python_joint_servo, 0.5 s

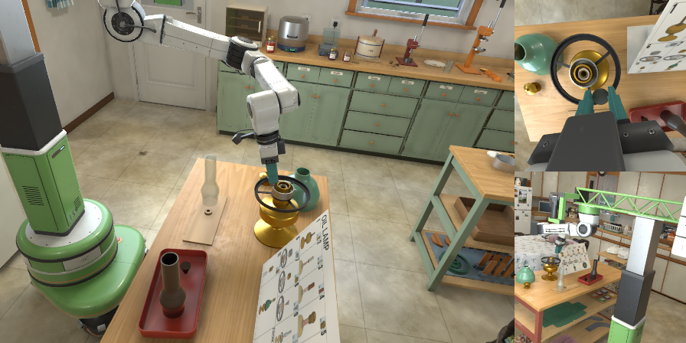R joints -14 78 92 83 -65 -81 -74, 835 -266 268, 24 0 -97, 5 -100 1, 29. Torso joints 608. Base. Camera 783 -1097 840, 0 83 -56, 99 6 9
arm.servo_j([-0.238, 1.362, 1.614, 1.442, -1.135, -1.421, -1.294])
arm.gripper.move(0.029)
torso.move(0.608)
base.move(0.000, 0.000, 0.000)

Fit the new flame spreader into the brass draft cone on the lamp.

arm.servo_j([-0.311, 1.344, 1.645, 1.345, -1.169, -1.297, -0.963])
arm.gripper.move(0.023)
torso.move(0.609)
